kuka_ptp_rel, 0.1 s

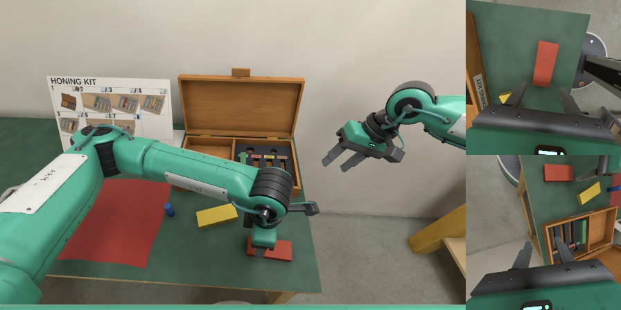R joints 84 69 -86 119 -81 73 -128, 493 -273 991, 2 35 -94, 5 94 35, 49. L joints 73 8 -94 118 -108 93 13, 339 -70 890, -1 0 -100, -99 14 1, 68. Torso joints 648. Base. Head 0 48. Camera 133 -2 1436, 66 0 -75, 0 -100 0

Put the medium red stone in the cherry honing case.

L: PTP_REL {A1 -0.24, A2 0.06, A3 -0.31, A4 -0.13, A5 -0.38, A6 -0.23, A7 -0.10}
